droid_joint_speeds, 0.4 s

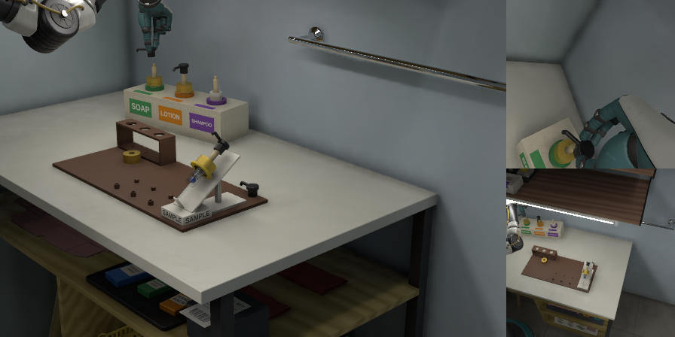R joints 39 43 67 44 -75 -13, 553 -561 1003, 0 1 -100, 100 -5 0, 17, tips 15 28 124, 23 59 125, 6 61 125, -10 43 56, -22 42 51. Torso joints 405. Base. Camera -1563 -934 1469, 93 5 -35, 5 -100 0

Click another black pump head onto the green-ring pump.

[0.16, -0.06, -0.23, -0.06, 0.02, -0.14, 0.98, 0.002, -0.007, 0.002, 0.000, 0.003, -0.001, 0.000, 0.000, 0.000, 0.000, 0.000, 0.000, 0.000, 0.000, 0.000, 0.000, 0.000, 0.000, 0.000]
